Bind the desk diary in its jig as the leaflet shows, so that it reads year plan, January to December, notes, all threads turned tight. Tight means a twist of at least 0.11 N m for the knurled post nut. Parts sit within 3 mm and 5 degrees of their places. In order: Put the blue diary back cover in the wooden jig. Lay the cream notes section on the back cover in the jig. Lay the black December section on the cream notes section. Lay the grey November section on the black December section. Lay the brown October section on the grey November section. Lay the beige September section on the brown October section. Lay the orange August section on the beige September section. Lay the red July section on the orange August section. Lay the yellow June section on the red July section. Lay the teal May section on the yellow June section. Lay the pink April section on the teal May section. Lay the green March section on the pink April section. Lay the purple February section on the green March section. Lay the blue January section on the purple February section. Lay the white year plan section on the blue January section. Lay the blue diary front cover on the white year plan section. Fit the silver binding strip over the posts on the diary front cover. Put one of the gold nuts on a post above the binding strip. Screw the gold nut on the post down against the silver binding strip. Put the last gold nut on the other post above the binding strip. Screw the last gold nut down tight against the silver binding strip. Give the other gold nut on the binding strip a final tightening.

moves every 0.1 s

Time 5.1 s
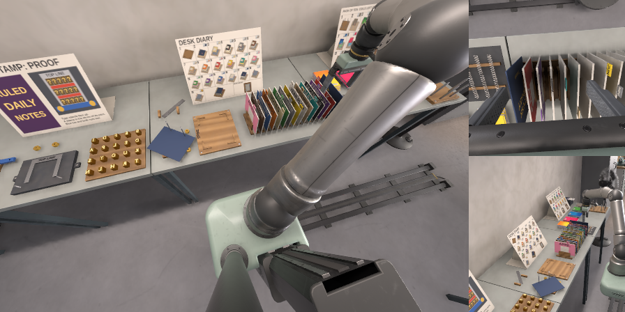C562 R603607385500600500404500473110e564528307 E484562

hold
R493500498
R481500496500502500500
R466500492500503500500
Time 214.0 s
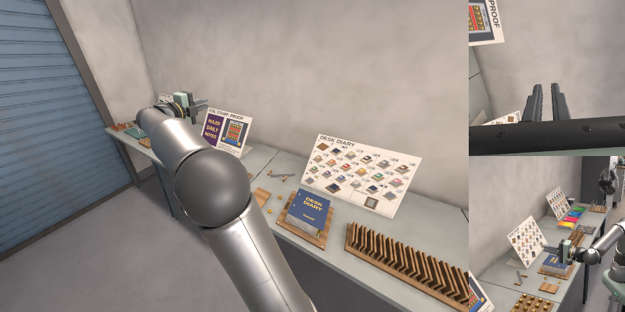C534 R472541408557500582500400500012e493536288 E491534

hold
hold
hold
hold
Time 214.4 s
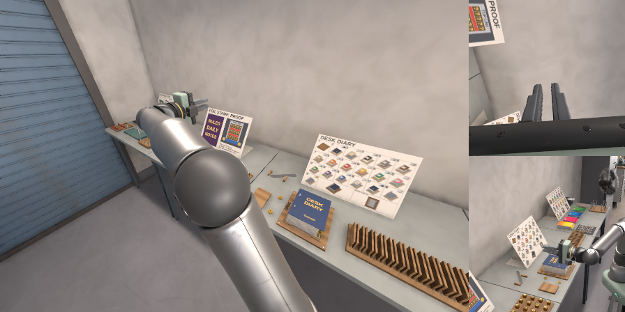C534 R472541408557500582500400500012e492536287 E491534

hold
hold
hold
hold
R500499502500499500500
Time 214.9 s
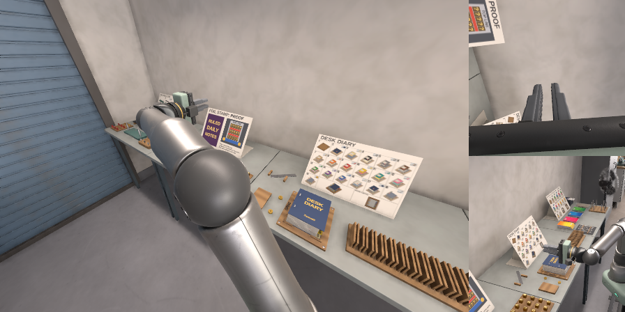C534 R472541408557500582500400500012e493536288 E491534

R498497505501498500500
R496495511503495499500
R494492517504492498500
R492490522505489497500e508499508
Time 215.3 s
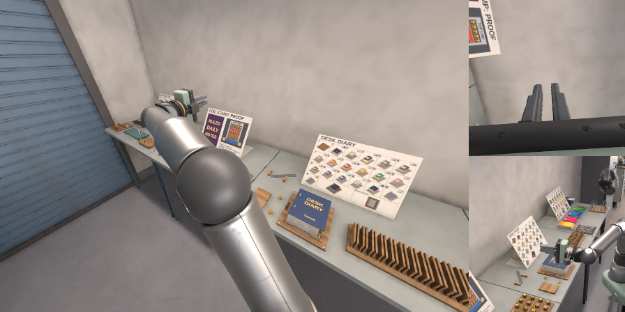C534 R471539413551497586499400497012e493537289 E491534

R489488526505485497500e511498510
R487487529505483496500e512499509
R483487528504481495500e512499510
R481491529503478494500e514498510
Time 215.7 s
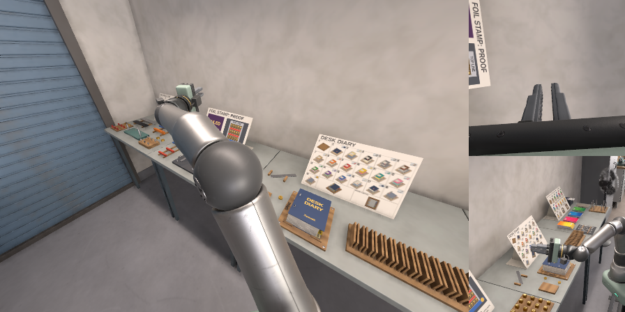C534 R464533427525487596494401488012e498536293 E491534

R480494527502476493500e516498511
R479499524499475492500e518498511
R481505520496475490500e519498511
R485513516493476488500e520498510
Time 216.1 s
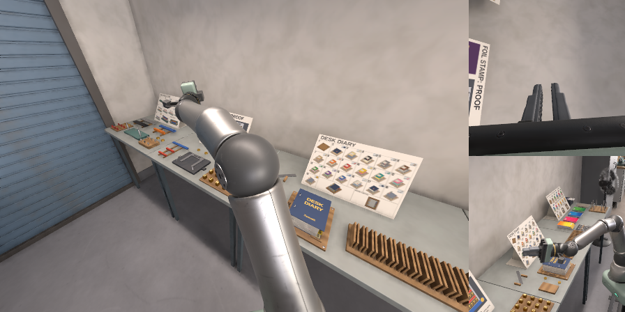C534 R455534437487489599485402488012e504536299 E491534

R490522512489477487500
R501534511485480487500
R524554517481486489500
R550574525475494492500e524508524
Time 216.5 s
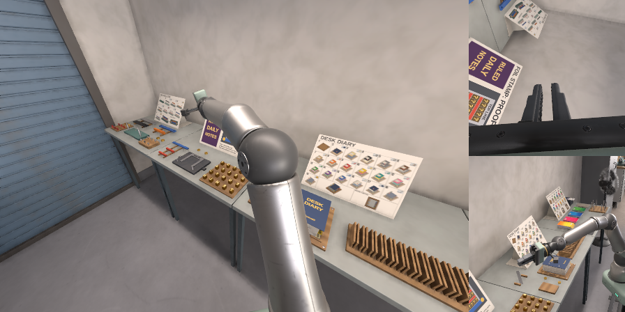C534 R461553444464517592470405506012e514536304 E491534

R572585527472501494500e524511526
R592589523471508495500e526513527
R610589517473514495500e528514526
R618585508475517494500e529515524
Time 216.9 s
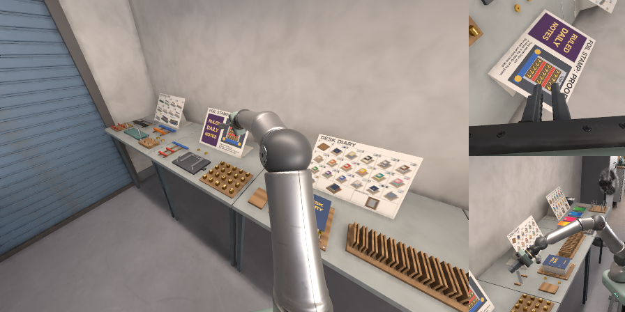C534 R504592452480556580468419549012e525542316 E491534

R616578497476518494500e528514521
R608569487478518495500e527513517
R595558480481516496500e525512513
R581547477484514497500e521511510
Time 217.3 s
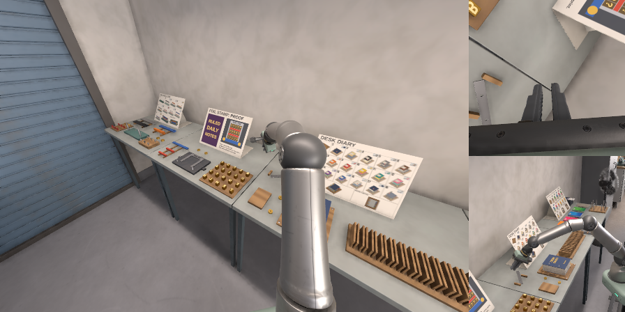C534 R549620446502579561480441578012e538548323 E491534

R566537477487513497500e518509507
R549528480490510497500e514507505
R533518486493507498500
R517509492496504499500
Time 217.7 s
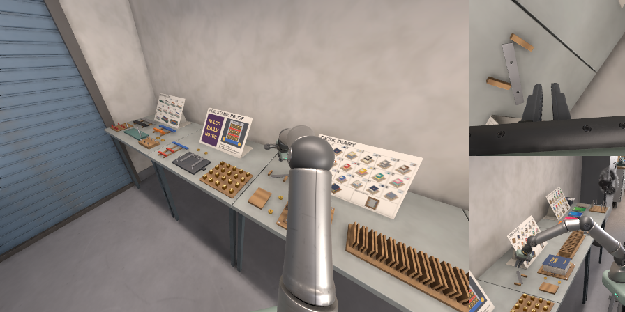C534 R569631438512586549490452587012e544551326 E491534

R505503497
R500500500
hold
hold
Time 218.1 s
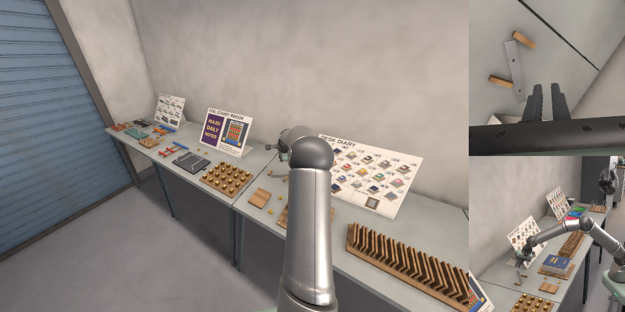C534 R569632438513587548490453587012e544551326 E491534

R499507498491500503528
R499515496482500505500
R499519496477499506500
R498517495475499506500
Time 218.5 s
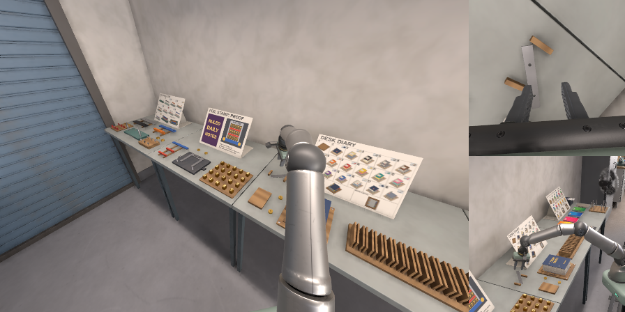C534 R568637436506597523492477597040e547560334 E491534

R499516494476500506500
R499515495483500504500
R499513497491500502500
R499510498496500501500
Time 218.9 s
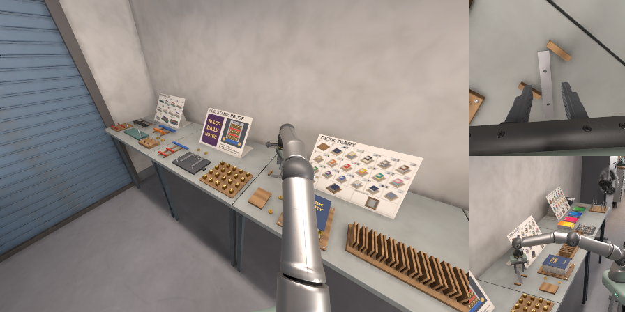C534 R568643435501600502492498600040e550579345 E491534

R500507499498500501500
R500503500499500500500
R500501500
R500501500
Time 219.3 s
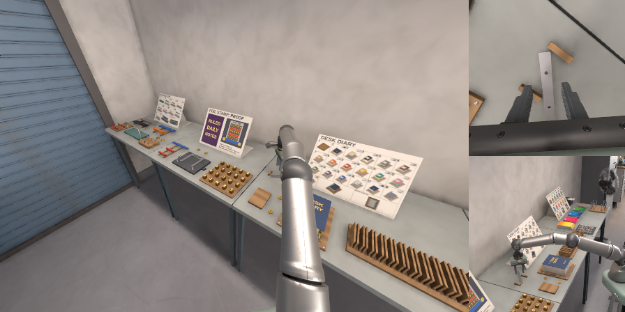C534 R568645434500600500492500600040e550582346 E491534

hold
hold
hold
R503508500
R507518500
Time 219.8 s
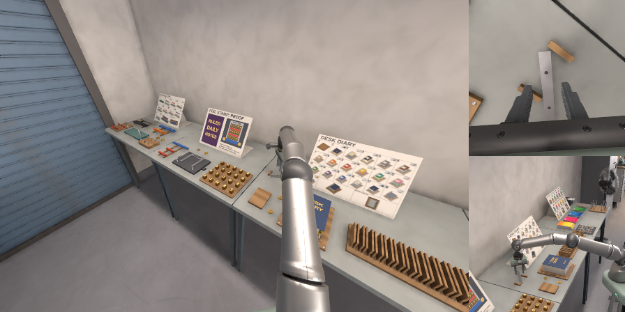C534 R569647434500600500492500600040e550582346 E491534

R509524500
R509525500500501500500
R506522500
R503518500
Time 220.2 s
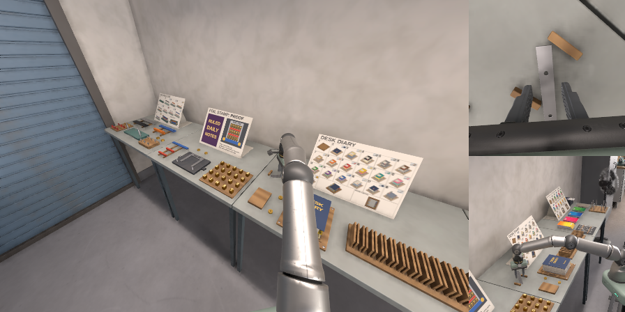C534 R572658434500600500493500600040e552586347 E491534

R501514500
R501512500
R501507500
R500503501
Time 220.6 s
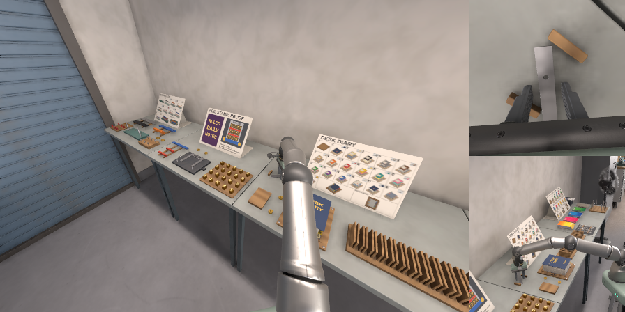C534 R572662434500600500493500600040e552587347 E491534

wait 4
R500500500500500500460
hold
hold
hold
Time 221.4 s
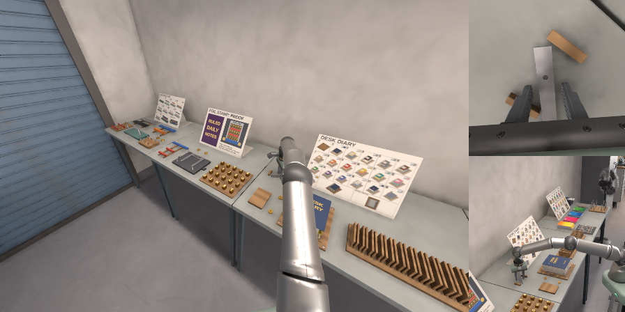C534 R572662435500600500493500600039e552588348 E491534

hold
hold
R500494500
R500482500500499500500
